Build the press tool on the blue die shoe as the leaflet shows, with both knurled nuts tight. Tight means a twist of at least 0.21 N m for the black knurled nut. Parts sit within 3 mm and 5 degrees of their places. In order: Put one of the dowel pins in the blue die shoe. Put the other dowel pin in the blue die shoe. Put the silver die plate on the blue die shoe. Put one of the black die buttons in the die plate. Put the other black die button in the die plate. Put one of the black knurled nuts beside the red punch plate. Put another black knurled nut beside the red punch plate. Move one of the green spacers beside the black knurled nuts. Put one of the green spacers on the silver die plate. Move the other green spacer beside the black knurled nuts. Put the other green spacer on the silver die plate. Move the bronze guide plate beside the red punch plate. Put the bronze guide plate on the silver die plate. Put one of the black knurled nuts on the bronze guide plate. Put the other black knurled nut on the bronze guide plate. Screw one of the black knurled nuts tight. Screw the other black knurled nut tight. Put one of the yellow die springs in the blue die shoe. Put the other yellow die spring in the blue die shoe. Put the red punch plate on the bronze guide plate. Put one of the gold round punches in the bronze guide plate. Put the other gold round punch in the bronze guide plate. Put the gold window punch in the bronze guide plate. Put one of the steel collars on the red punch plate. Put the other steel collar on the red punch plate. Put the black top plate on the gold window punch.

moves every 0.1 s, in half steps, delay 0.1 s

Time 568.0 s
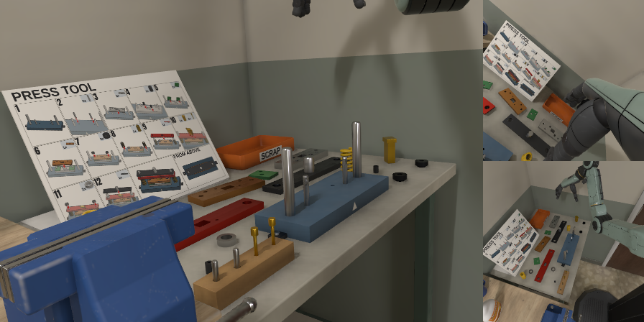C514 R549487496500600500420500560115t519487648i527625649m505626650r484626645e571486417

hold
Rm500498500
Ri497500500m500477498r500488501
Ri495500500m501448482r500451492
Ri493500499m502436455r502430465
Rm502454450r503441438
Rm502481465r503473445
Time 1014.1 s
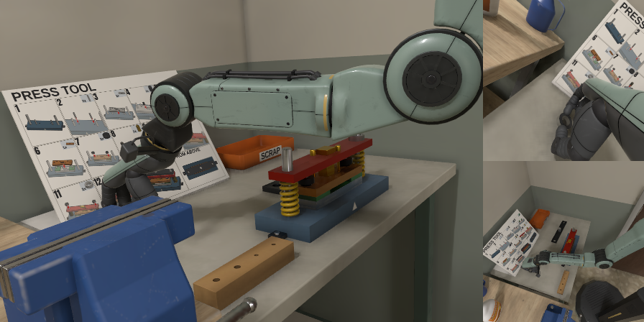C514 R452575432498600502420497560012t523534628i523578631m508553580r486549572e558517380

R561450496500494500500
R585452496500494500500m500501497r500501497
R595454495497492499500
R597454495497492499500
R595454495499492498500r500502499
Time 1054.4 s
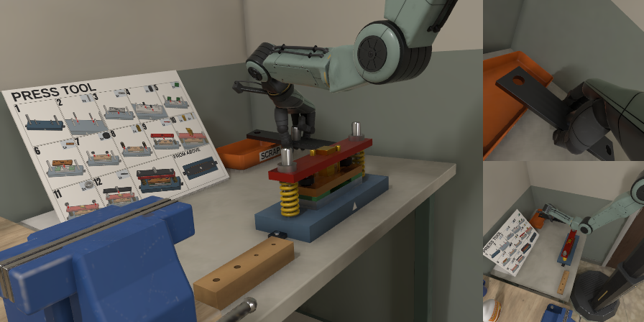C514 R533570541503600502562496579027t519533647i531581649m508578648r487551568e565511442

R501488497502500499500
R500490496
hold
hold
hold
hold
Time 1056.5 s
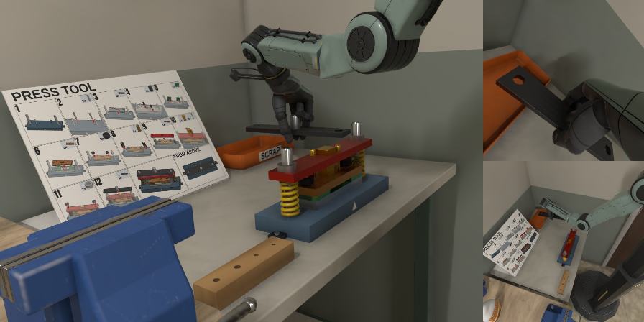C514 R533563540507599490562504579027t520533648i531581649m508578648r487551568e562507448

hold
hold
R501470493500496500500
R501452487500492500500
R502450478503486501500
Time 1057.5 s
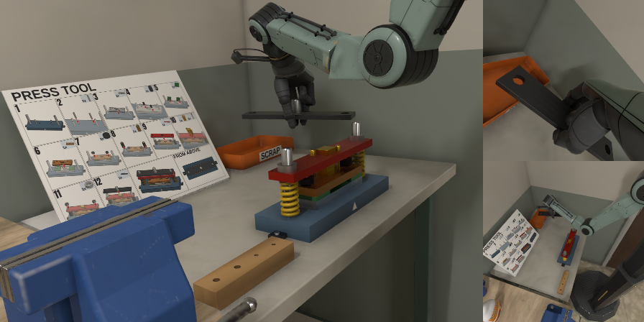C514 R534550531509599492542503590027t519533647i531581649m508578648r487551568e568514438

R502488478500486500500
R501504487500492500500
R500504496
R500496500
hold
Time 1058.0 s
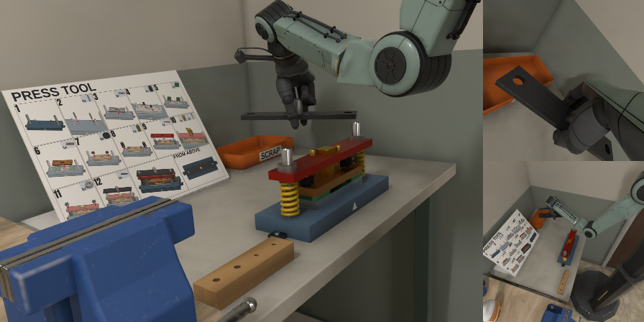C514 R534551528509599493536504593027t519533647i531581649m508578648r487551567e570516435

hold
hold
B492500500
B479500500
B466500500
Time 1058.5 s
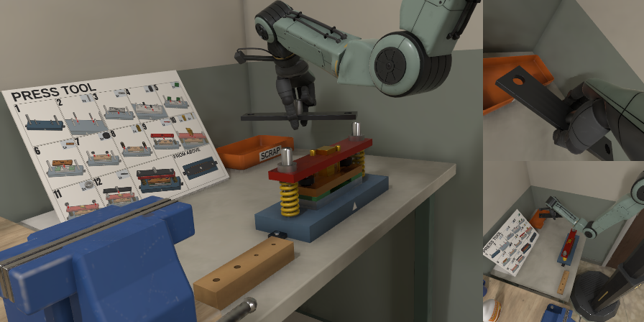C514 R534552527509599492536504593027t519534647i531581649m508578648r487551567e570516434

B457500500
B453500500
B455500500
B462500499
B474500499
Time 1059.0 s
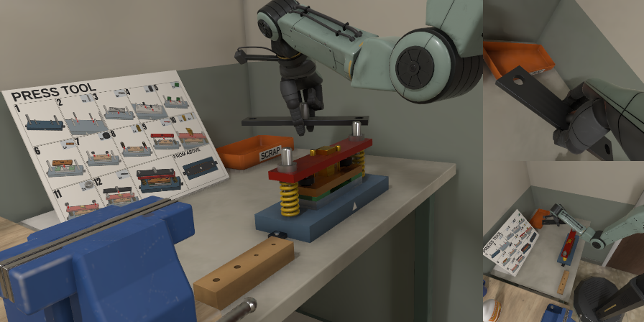C514 R535551500509599493536503593027t519534647i531581649m508578648r487551567e570516407

B488500500
hold
hold
hold
hold
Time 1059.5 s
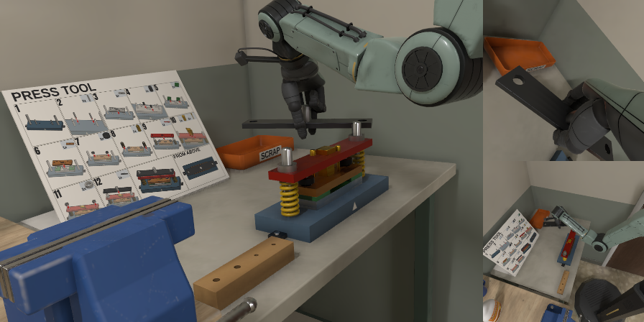C514 R535552499509599492536504593027t519534647i531581649m508578648r487551567e571516404

hold
R501464493500498500500
R501442493500496500500
R502438484503488501500
R502454469502478499500
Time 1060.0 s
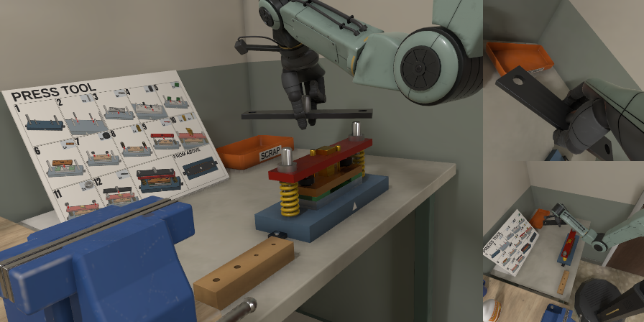C514 R535545497509599493533504594027t519534647i531581649m508579648r487551567e570516405

R503472460500474500500
R504482462501476502500
R505490464500476500500
R503492464500476500500
R503490464500474500500
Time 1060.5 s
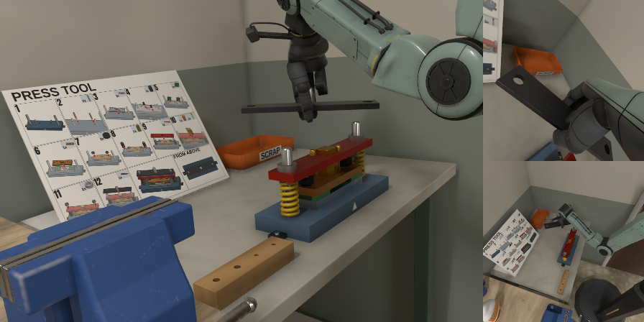C514 R536541487510599496510503599027t519534648i531581649m508579648r487551567e575520397

R503488464500474500500
R502488462501476502500
R502490462501476502500
R505490464500476500500
R505490464500476500500
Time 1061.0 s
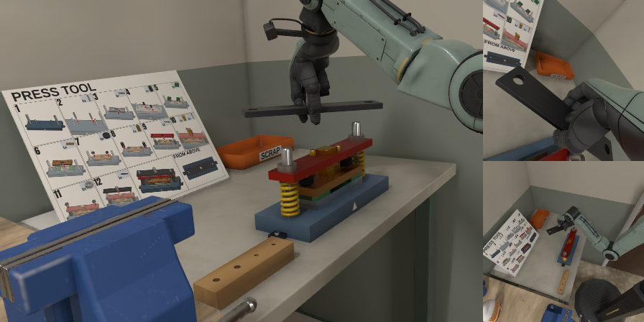C514 R536541478510599499486503599027t519534647i531581649m508579648r487551567e582523388

R503490464500474500500
R502490462500474500500
R502490462500476500500
R503490464500476500500t503517495m500495498
R505490464499476498500
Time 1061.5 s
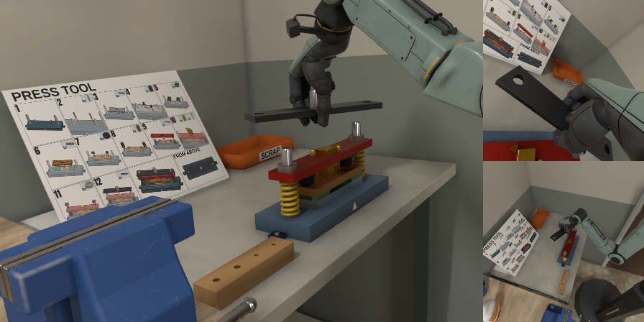C514 R537540468511599501463503593027t519534647i531581649m508579648r487551567e588525380

R505490464499476498500
R502490462500474500500
R503490464500474500500
R503490464499476498500
R502490462499476498500
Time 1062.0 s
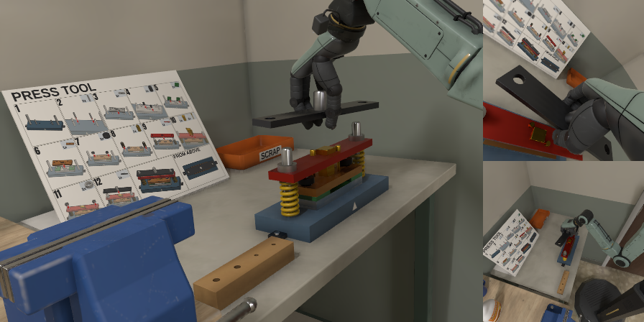C514 R538540458512599504440504580027t520534648i531581649m509578648r487551567e593526373

R502490462500474500500
R503494466500476500500
R503504475499484498500
R502512484499492498500
R501510493498496501500
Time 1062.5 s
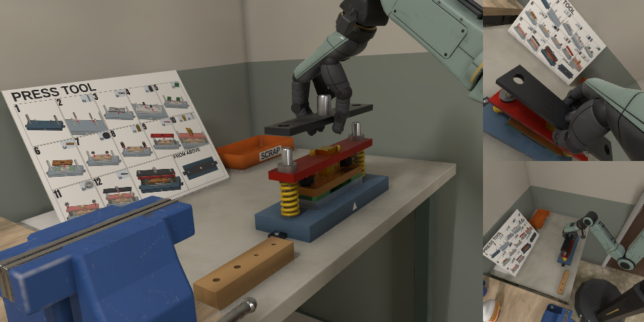C514 R538542451512599506427505568027t520534648i531581649m509578648r487551567e596526368

R501500497
R499492498
hold
hold
hold
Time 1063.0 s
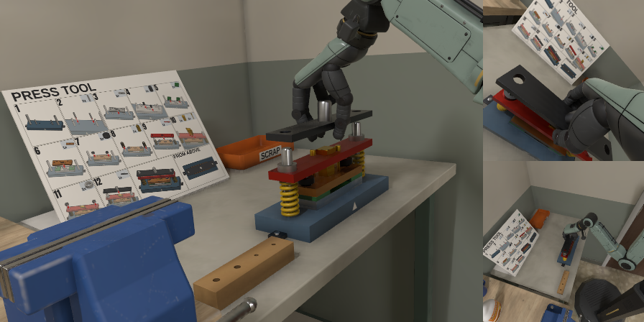C514 R538544450512599505426505567027t520534648i531581649m509578648r487551567e597526366

R500498500504500498500
R501506502
R500506500
R500502500502500499500
R501502497
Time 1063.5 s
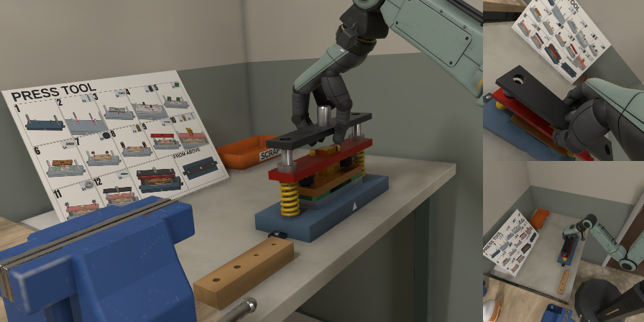C514 R538546450513599507426505567027t520534648i531581649m509578648r487551567e598526365

R501500497
R499496498
hold
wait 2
R502498499t501509498i499494499m500498499
Rt501500500i500499500m500499500
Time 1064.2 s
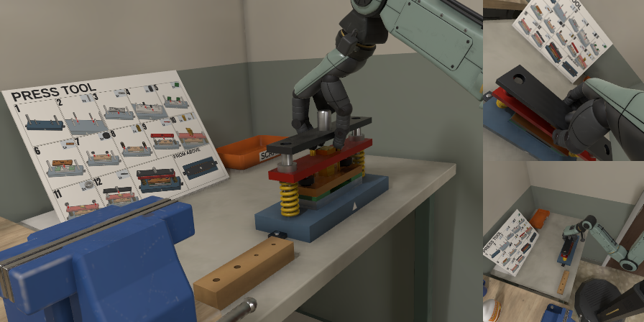C514 R538548451513599507426505567027t520534648i531581649m509578648r487551567e599526365

R501494497500500500500t500499500i500501500m500501500
R499494498498500501500
Rt499502499m500500499
Ri500499500
Rm500498499
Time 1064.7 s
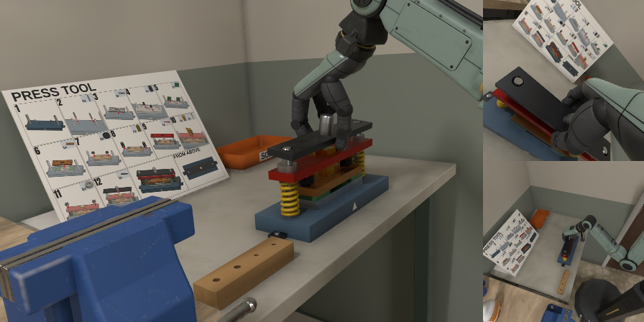C514 R538549451513599506426506567035t520529648i531584649m509582649r487551567e598526365

Rt500504499i500498499
Rt500505499m499496498
R500496500501500502500t500503499i499499499m499498498
R499496503499500503500t500503499
R499496503497500503500t500503499i499500500m500499499
R499498503
R497498503499500503500t501503499i500501500m500499499
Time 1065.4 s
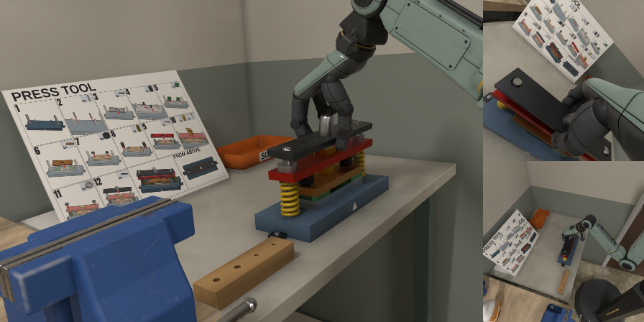C514 R538549451512599504426506567038t520527648i530585649m509583649r487551567e598526366

Ri500501500
R498496501499500503500t500502500i500503500m500502499r500499504
R498496501t500501500i500504500m499501499r500499506
R498498501500500504500t500500501i500505501m499502500r500499506
R500500500t500501501i500503501r500499507
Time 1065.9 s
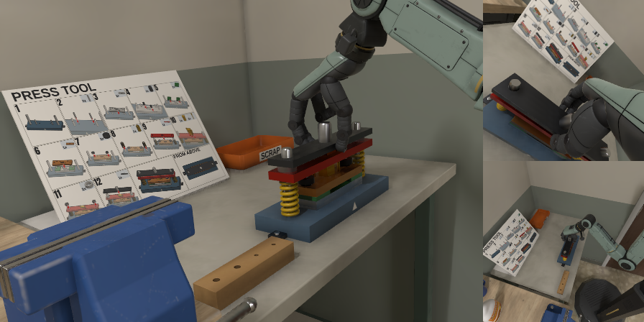C514 R537549451509600503426505567048t520523648i530591649m508590649r487550573e597526366

R500502500t500500501m500502500r500499506
R500504500498500501500t500499500i500499500
Rt500497500i500501500m500504500r500499502
R500502500t500496499
Rm500502501
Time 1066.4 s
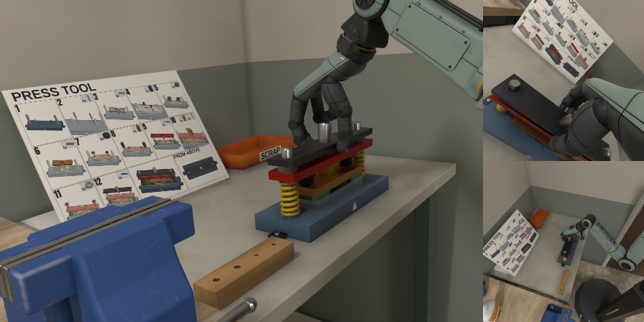C514 R537550451508600502426505567053t520521649i531593650m508593649r487549579e597526366

R500500500
Rt500497500i500502500m500502500
hold
Ri500502500
hold
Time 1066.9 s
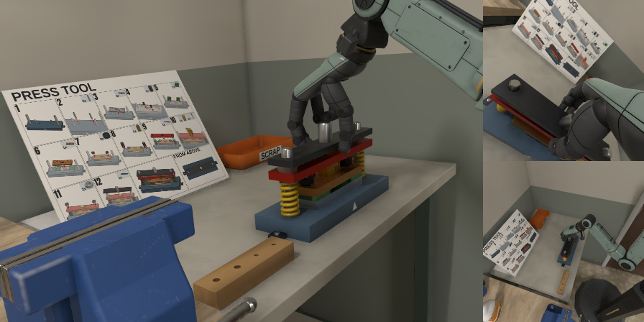C514 R537550451508600502426505567060t519516649i531596650m508596650r487548579e597526366

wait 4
R498502501
hold
hold
hold
R502478499
R502456499t500499500i500502500m500502500
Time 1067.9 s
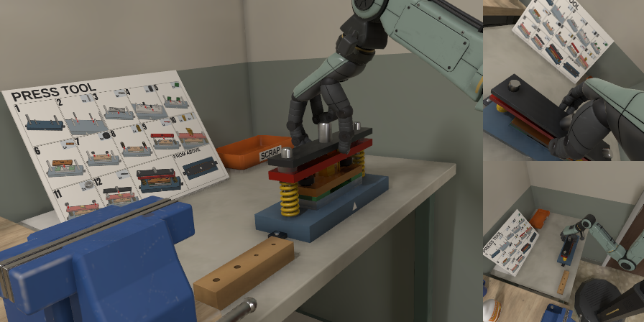C514 R537548451508600502426505567061t519516649i531596650m508596650r487548579e597526367

R501446502t500495500i500505500m500505500
R500446500t500492500i500508500m500508500
R498436501t500489500i500510500m500510500
R498430501t500490500i500510500m500510500
R500438500
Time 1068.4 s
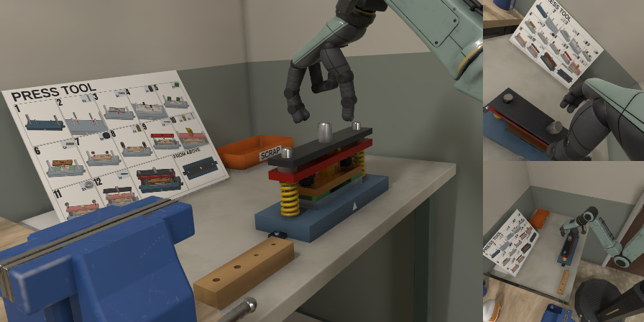C514 R537533452508600502426505567080t519507649i531606650m508606650r487548579e593526373

R500452500
R500474500
R500492500
hold
hold
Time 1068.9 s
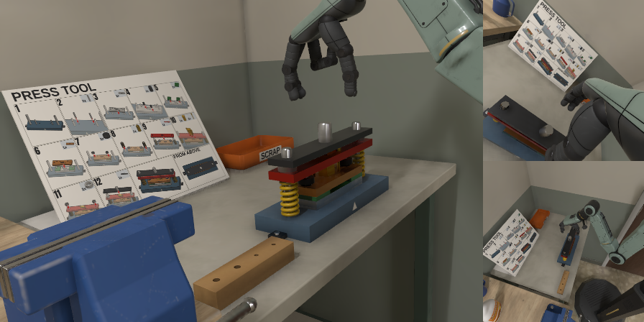C514 R537525451508600502426505567090t519502649i531611650m508611650r487548579e589525380

hold
hold
hold
hold
hold
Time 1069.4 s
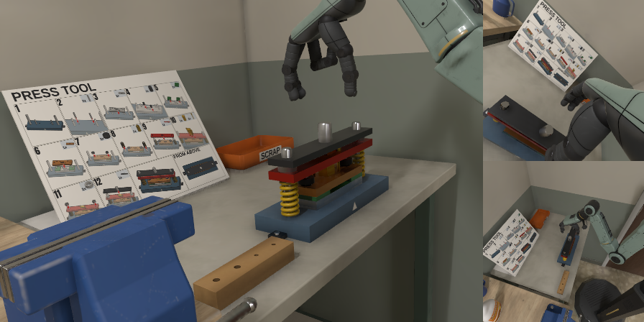C514 R537525451508600502426505567090t519502649i531611650m508611650r487548579e589525380

hold
hold
hold
hold
hold
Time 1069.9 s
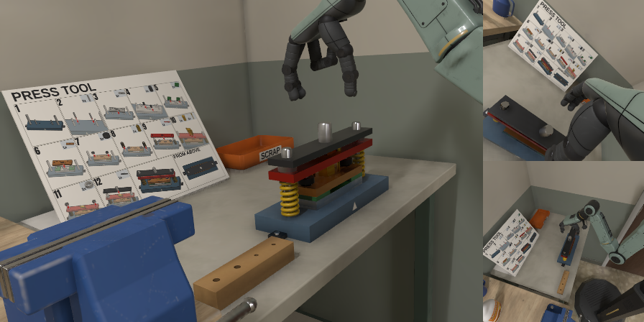C514 R537525451508600502426505567090t519502649i531611650m508611650r487548579e589525380

done
